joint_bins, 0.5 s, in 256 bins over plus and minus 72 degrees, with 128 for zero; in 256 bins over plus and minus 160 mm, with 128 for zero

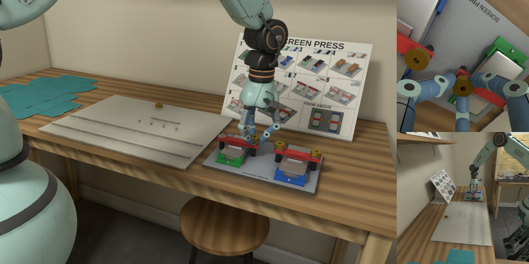R joints 35 43 89 6 41 -133, 446 -325 69, 1 -1 -100, -7 100 -1, 21, tips 0 -18 146, 16 10 146, -16 9 146. Torso joints 289. Base. Camera -289 -496 424, 83 37 -42, 42 -91 3

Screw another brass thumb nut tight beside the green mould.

128 128 128 128 128 233 10 128 128 128 128 128 128 128 128 128 128 128 128 128
